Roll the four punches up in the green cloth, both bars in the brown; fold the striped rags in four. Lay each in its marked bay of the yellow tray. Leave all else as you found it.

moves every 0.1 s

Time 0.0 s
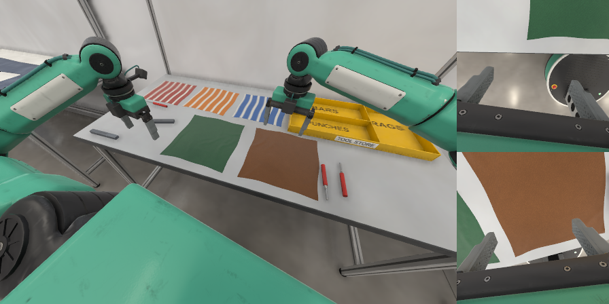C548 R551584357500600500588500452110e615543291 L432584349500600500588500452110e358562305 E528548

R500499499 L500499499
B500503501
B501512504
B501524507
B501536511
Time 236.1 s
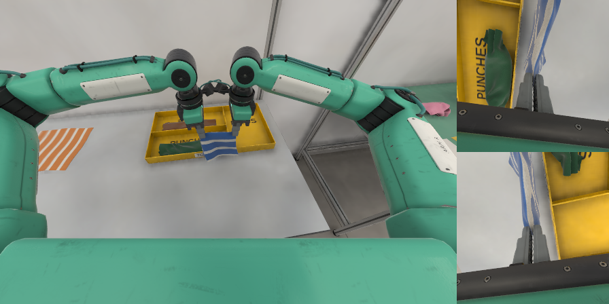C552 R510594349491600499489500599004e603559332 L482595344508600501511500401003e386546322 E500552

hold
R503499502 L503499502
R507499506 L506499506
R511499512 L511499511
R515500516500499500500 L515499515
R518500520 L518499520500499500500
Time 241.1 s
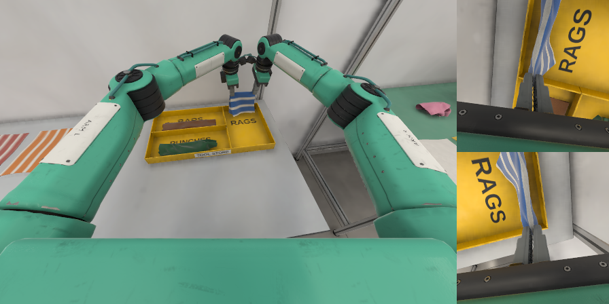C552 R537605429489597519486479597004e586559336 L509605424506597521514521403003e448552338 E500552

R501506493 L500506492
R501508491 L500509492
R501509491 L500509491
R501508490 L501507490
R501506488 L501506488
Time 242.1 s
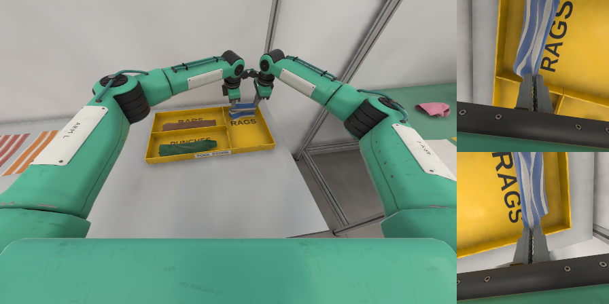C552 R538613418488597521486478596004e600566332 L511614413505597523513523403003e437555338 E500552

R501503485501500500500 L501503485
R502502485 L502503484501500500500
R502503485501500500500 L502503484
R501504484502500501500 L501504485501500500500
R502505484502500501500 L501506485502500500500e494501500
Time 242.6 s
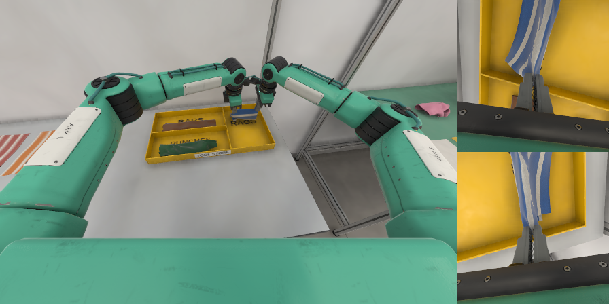C552 R540616410488596524486475596004e608568328 L512616404505597525513525404003e432555338 E500552

R502506485502500500500e512503494 L501506485503500500500e495500499
R501506485503500500500 L501506485503500500500
R501506484503500500500 L501507484502499501500
R501508484503500501500 L502508484503499501500
R502508485503500501500 L502508485503500500500
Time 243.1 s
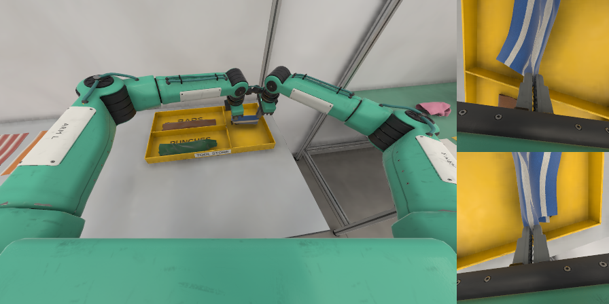C552 R541619402487595529487469594004e616570324 L513620396504595531514530406003e428555338 E500552

R502508484503500500500 L501508485503500500500
R501508485503500500500 L501508485503500501500
R501508485503499501500 L502508485503500501500
R502508485503500501500 L502508485504500500500
R501508485503500501500 L501508486504500500500
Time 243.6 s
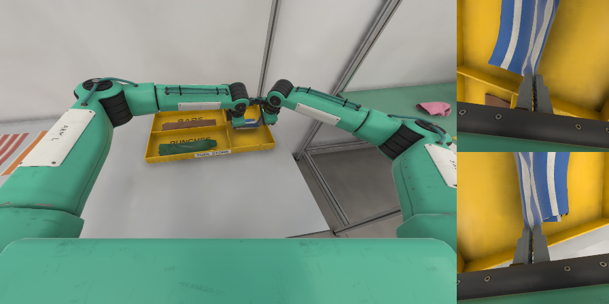C552 R542624394486593535487464592004e622574319 L514625388503593537513536408003e425557337 E500552

R500506488503500500500 L500507488503500501500e501500500
R500506489503500500500 L500505490503500501500
R501505490503500500500 L501505490503500500500
R501506491503500500500 L501506490503500500500
R500505491503500501500 L500505491503500500500
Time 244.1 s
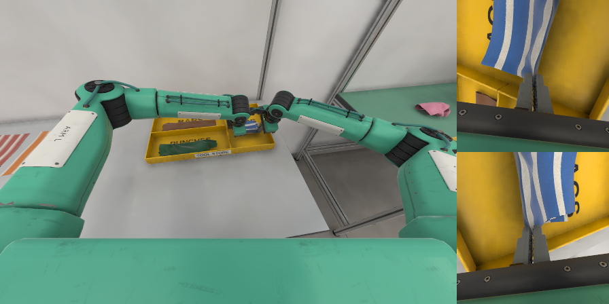C552 R542629389486591540487459590004e626576315 L515629383503591542513542410003e425558337 E500552

R500505490503500501500 L500506491503500501500
R500505491504500500500 L501506491503500501500
R500506491504500500500 L501506491503500500500
R501506491503500501500 L500506491504500500500
R501505491503499501500 L500506491504500501500
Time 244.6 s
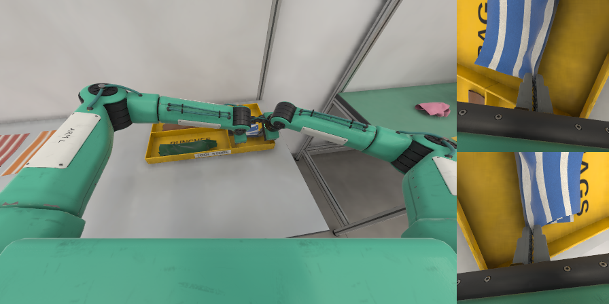C552 R543632384484588545488453587004e630579311 L515633378502588548512547413003e425560337 E500552

R500505492503500500500 L500505491503500501500
R500505492503500500500 L500504492503500500500
R500502495
hold
R499499499
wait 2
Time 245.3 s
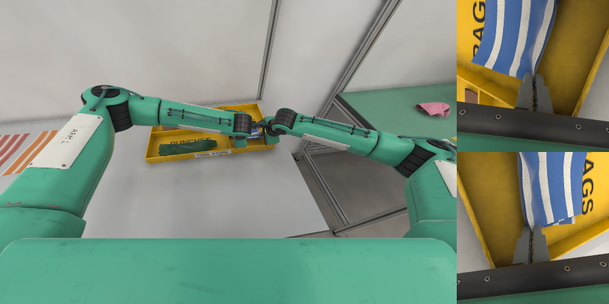C552 R543634382484586548488450586004e632581309 L515635376502586551512550414003e425561337 E500552

hold
L499500499
R499500500 L499500500
hold
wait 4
R499498497500500500510 L500498497500500500510
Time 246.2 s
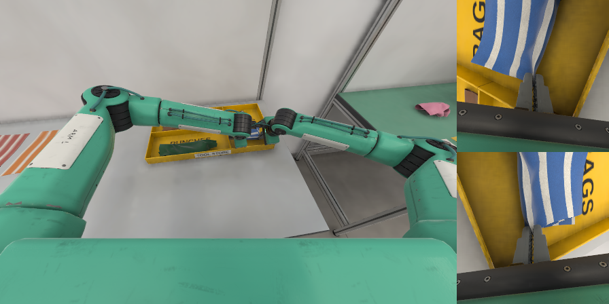C552 R543634382484586548488450586004e632581309 L515635376502586550512550414003e425561337 E500552

R500497496500500500509 L500497496500500500509
R500496496 L500496496
R500495496499500500500 L500496496499500500500
R499494496498500499500 L499495496498500500500
R499493496498500499500 L499493496497500500500
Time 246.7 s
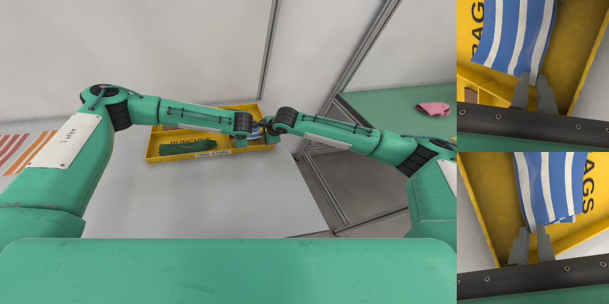C552 R543632380485587546487452587013e632580309 L516633374501587549512548413012e425560337 E500552

R499489494495500499500 L500489494495500499500
R500485493493500499500 L500485492493500498500e497490500
R500481492491500499500e497486508 L500481492492500498500e497490499
R501480493490500498500 L500480493490500499500e497493500
R500477497490500498500 L500478497489500499500e498493500
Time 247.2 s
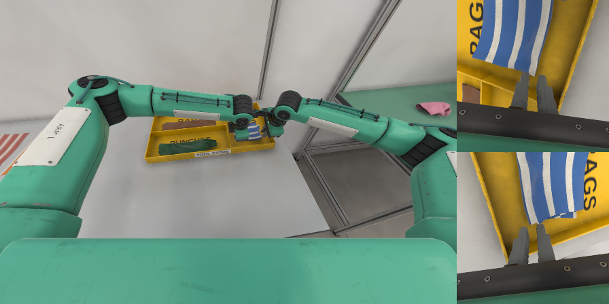C552 R544623377487594532487466593013e631573312 L516624371503594535513534407012e423555337 E500552

R499476501489500498503 L498476501488500498503
R495475504488500498500 L493475503488500498500
R489476505488501497503 L486476505489500498500
R482482506491501498500 L476482507491501499500
R477490506494501498503 L467489506494502500504
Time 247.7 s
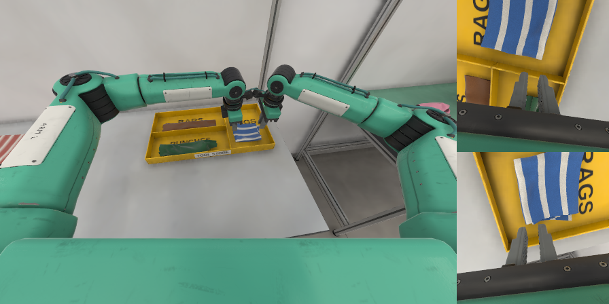C552 R539613380490599513487485598020e622567320 L508613374506599515513514402019e418552336 E500552

R474494505496502498500 L461494506496502500500e471499492
R471495505497503498503 L458496506497501501503e471498491
R470496505498503498500 L456497506497502501500e471500490
R470497505498502498500 L456497506497502501500e472499489
R470499505498502499500 L455498506498502501500
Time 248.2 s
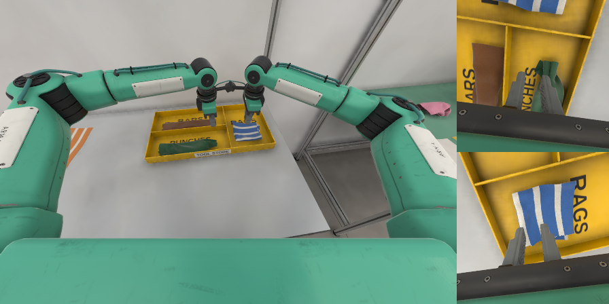C552 R523609383494600508491492599023e606564330 L485610378505599509509509401022e401549330 E500552

R470499505498502499505e467498513 L455498506498502502505
R470497505499502498500e466495512 L456498506498502502500
R470498504499502498500e465497511 L457499506498502501500
R470499504498502499500e466499509 L456499507498502501500
R470498505498503499505e467497507 L456498507498502501505
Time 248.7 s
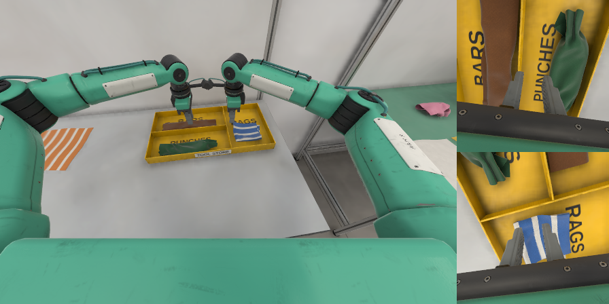C552 R506610387497600504495496600032e588563336 L461611383503600505505505400032e387550322 E500552

R471499504499503499500 L457498507498502502500
R472499503499502499500 L458498507498502502500
R475498503498501499500 L463498506498502501500
R478498503499501499503 L467499505498501501503
R482498502499502499500 L474499504499501502500
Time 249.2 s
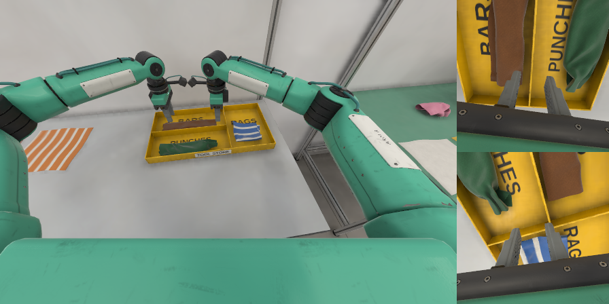C552 R492610389500600501499499600036e571562338 L440610387501600501501501400035e378551316 E500552

R487499501 L481498503
R492499500 L487498501499501501500
R495499500 L492498500
L497499500
hold
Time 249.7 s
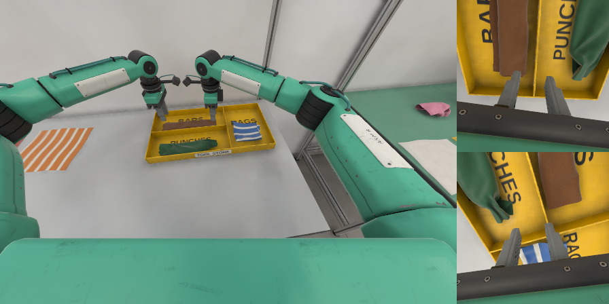C552 R488610390500600500500500600036e565562338 L434610388500600500500500400035e376551314 E500552

hold
hold
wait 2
R502498499 L503498499
R503498499
hold
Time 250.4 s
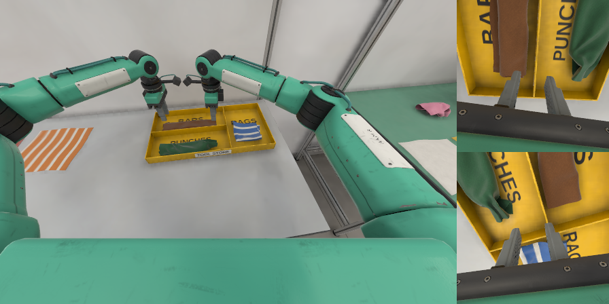C552 R489609390500600500500500600036e566562338 L435610388500600500500500400035e376551314 E500552

hold
hold
B500502500
B499507501
B499515502
R499499498 B498523503
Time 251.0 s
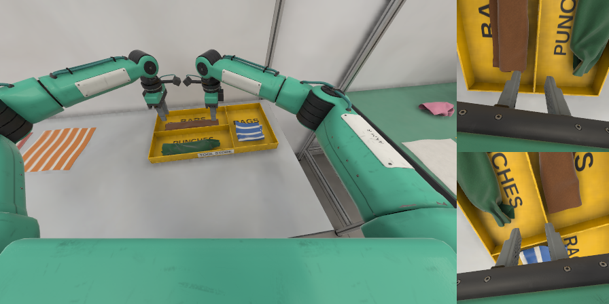C552 R488609390500600500500500600036e566562338 L434610388500600500500500400035e377551315 E500552

B497530504
B497537505
L500499498 B496544506
B495550507
B495555508
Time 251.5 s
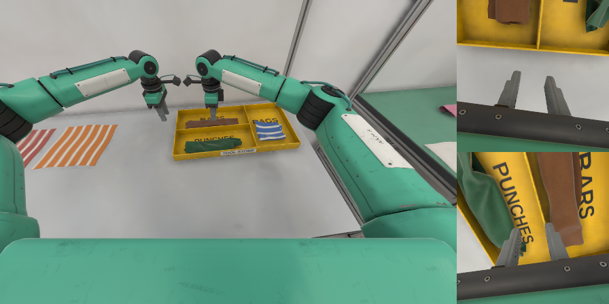C552 R488609390500600500500500600036e569562338 L435610388500600500500500400035e379551315 E500552

B495559509
B494563509
B494566509
B494568510
B494570510
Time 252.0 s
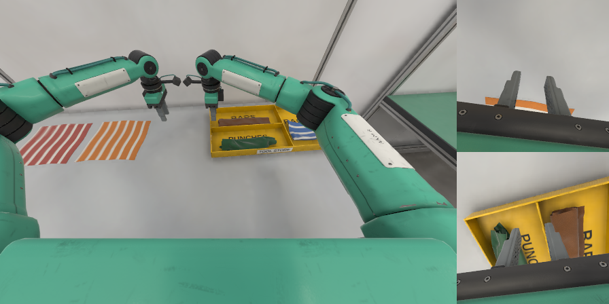C552 R489609390500600500500500600036e570562338 L435610388500600500500500400035e380551315 E500552

B493570510
B493569510
B494567510
B494565509
B494562509
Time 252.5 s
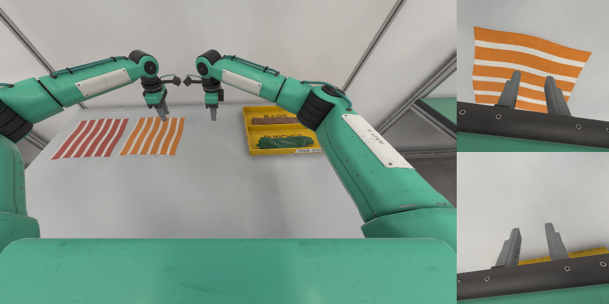C552 R489609390500600500500500600036e570562338 L435610388500600500500500400035e380551315 E500552

B495558508
B496553507
B496547507
B496541506
B497534505
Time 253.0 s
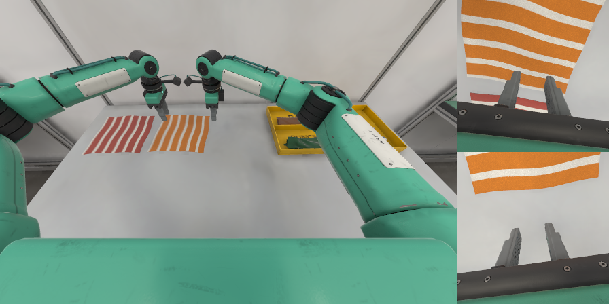C552 R489609390500600500500500600036e569562338 L435610388500600500500500400035e379551315 E500552

B497527504
B498520503
B499512501
hold
hold
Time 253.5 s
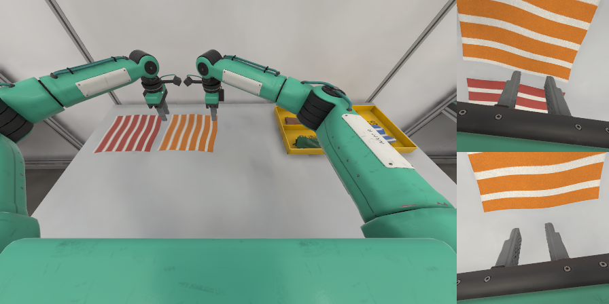C552 R489609390500600500500500600036e567562338 L435610388500600500500500400035e377551315 E500552

hold
hold
hold
hold
hold
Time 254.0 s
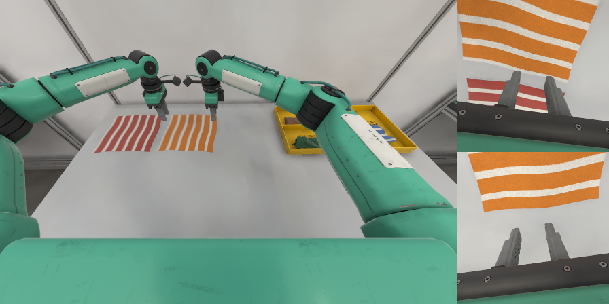C552 R489609390500600500500500600036e566562338 L435610388500600500500500400035e376551314 E500552

R501500499 L501499499
R500503500 L499502501
R498507501500501500500 L497507503
R496512503 L496513505500501500500
R494516505500501500500 L494517507500502500500
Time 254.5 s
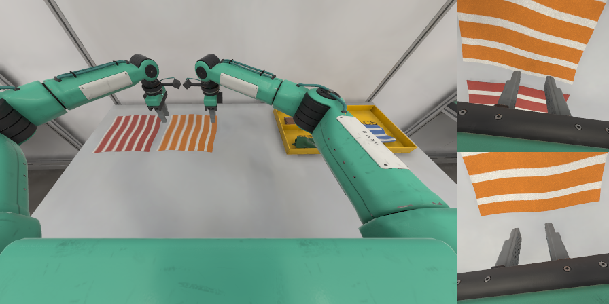C552 R487613391500600500501500600036e564563338 L433614389500600500500500400035e377553315 E500552

R492520506500502500500 L492520509500502500500
R492523506 L492522510501502500500
R494522504500501500500 L494522508
R497520503501501501500 L496519505
R499518501501501501500 L498518502
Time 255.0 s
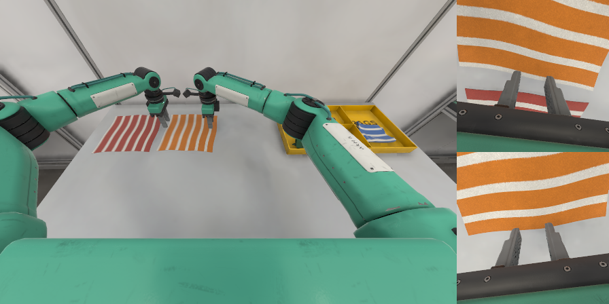C552 R484626394500600500503500600036e558569337 L430627394500600500497500400035e378559316 E500552

R500518499 L500517500e505505504
R500514498 L501514499e505505504
R501509499 L501509499
R501504499500500500500
hold
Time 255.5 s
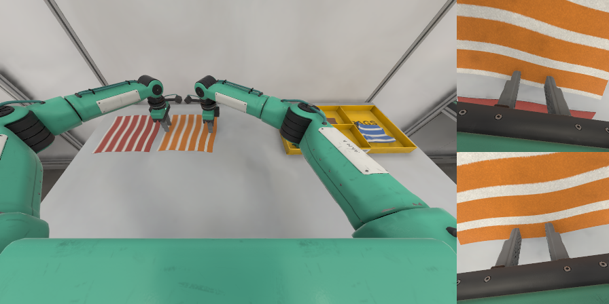C552 R483632394500600500504500600036e556573336 L430633394500600500497500400035e379562316 E500552

hold
L501499499
R502499499 L501500499
R501502499 L501502498
R501506499 L500505498
R501507498 L500507499
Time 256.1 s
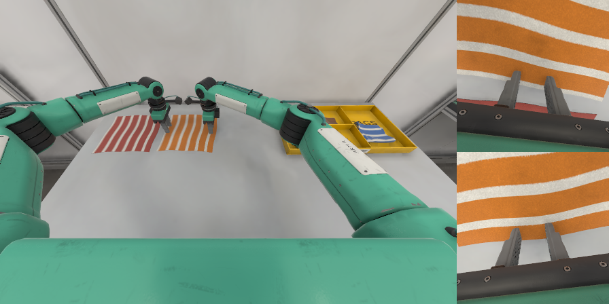C552 R483634394500600500504500600036e556574336 L429635394500600500497500400035e379562316 E500552

R501506498 L501506499
R501505499 L501505499
R501505499 L501504499
R501504499 L501503499
R501503499 L501503499
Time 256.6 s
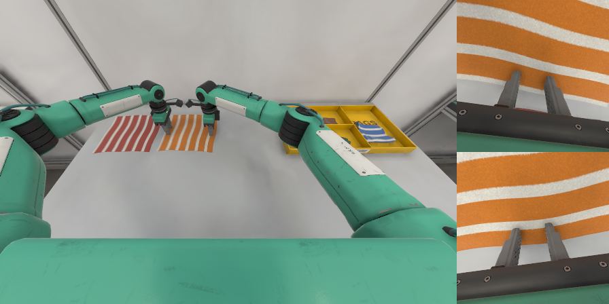C552 R483637394500600500504500600036e556576336 L430638394501600500497500400035e379564316 E500552

R501502498
hold
R501501499
hold
R501501499500500500493 L500500499500500501493
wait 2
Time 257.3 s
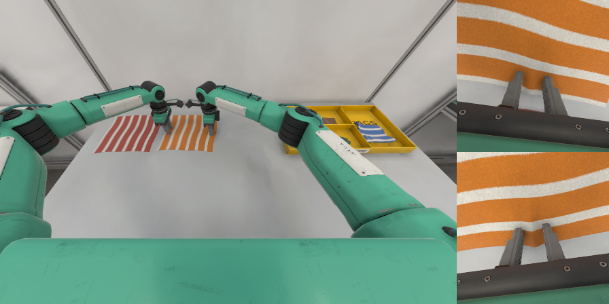C552 R483638394500600500504500600029e556576336 L429638394500600500497500400029e380564317 E500552

hold
R501501499500500500496 L501500499500500500496
hold
hold
R501501499500500500493 L500500499500500500494
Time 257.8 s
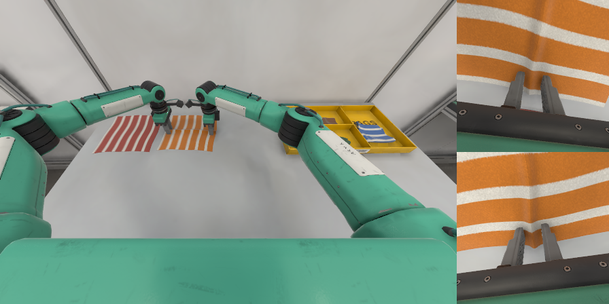C552 R483638394500600500504500600025e555576336 L429638394500600500497500400025e380564317 E500552

hold
hold
hold
R501501499500500500496 L500500499500500500495
hold
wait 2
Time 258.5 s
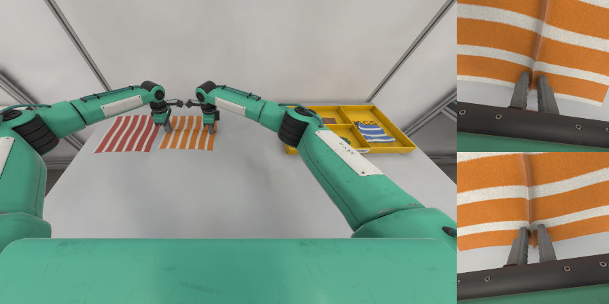C552 R483638394500600500504500600014e555576336 L429638394500600500497500400014e379564317 E500552

R501501499501500501495 L501500499500500500495
hold
R501501498500500500500
hold
R501501499
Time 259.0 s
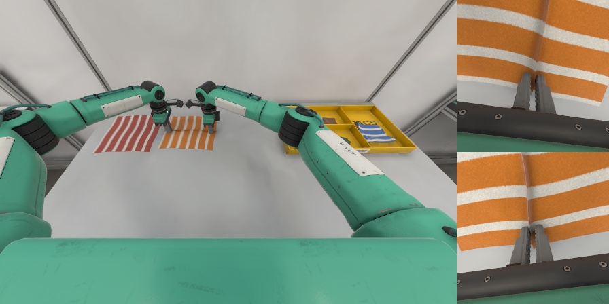C552 R483638394500600500504500600009e556576336 L429638394500600500497500400008e380564317 E500552

R501501499500500500497 L500500499500500500497
hold
hold
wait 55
R501496498 L501495498
R501490497e500493502 L501489497
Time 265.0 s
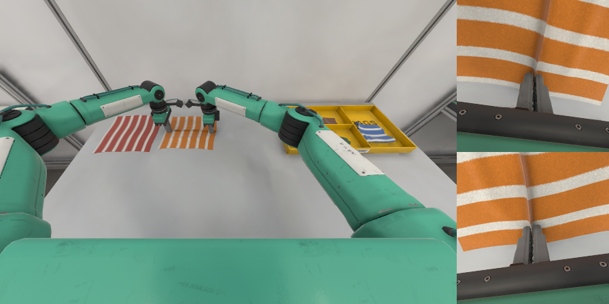C552 R483637394500600500504500600003e556576336 L429638394500600500497500400003e379564316 E500552

R501483495 L501483495
R502478494 L501478494
R502477493 L501476494e497488498
R501478493 L501477493
R501478491 L501478491
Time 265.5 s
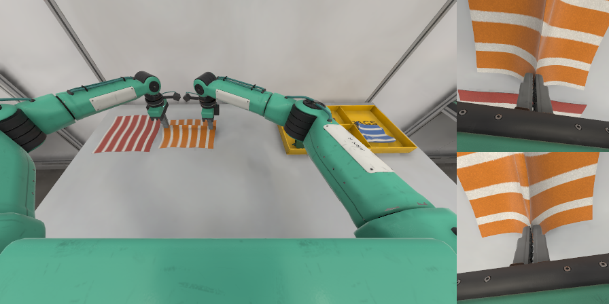C552 R483627391500600500504500600003e559570337 L429627391500600500497500400003e376559314 E500552

R501479488 L501480487
R501478484500499500500 L501478483
R501476480 L501476478500499500500
R501476478500499500500 L501475476
R502477477500498500500 L501476475499499500500
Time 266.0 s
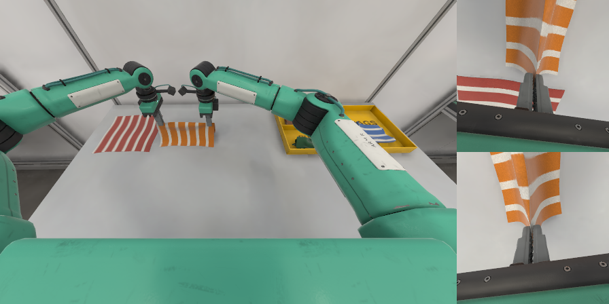C552 R483614383500600501502499600003e565566338 L429615382500600501498501400003e370554309 E500552

R501478475e509490501 L501479473499499500500e490491490
R501480474499499500500 L501480472500499500500e488490486
R501484473 L501484472500499500500
R502489472 L501488472
R502491473 L501491472
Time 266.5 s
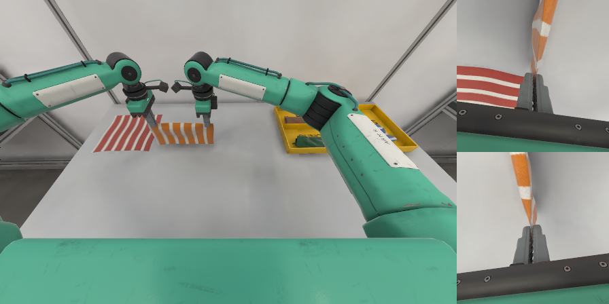C552 R484604369500600500501500600003e570561338 L429604367500600501499501400003e363549301 E500552

R501494472e507498499 L501494471
R501496471 L501496471
R501497471 L502497471
R501498471 L501498471
R501497472 L501497472
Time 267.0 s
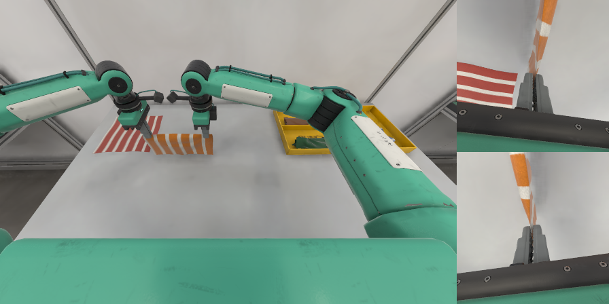C552 R483604355500600500501500600003e574563338 L429605353500600500499500400003e357550292 E500552

R501498471 L501497472
R501498471 L501497471
R501498472 L501498472
R501498474 L501499474
R501501481 L501502481
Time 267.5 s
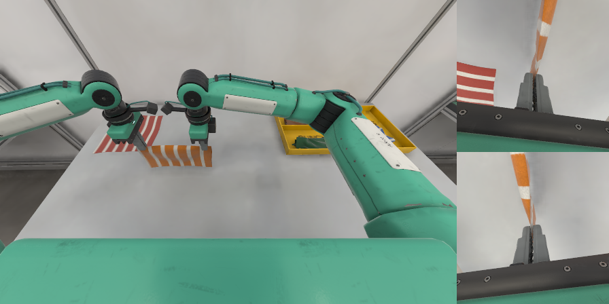C552 R483603339500600500501500600003e574565338 L429604337500600500499500400003e352551284 E500552

R501505489 L501505489
R501510498 L501509498
R501512505 L501511505
R501512508 L501512508499500501500
R501511509499500500500 L501511509
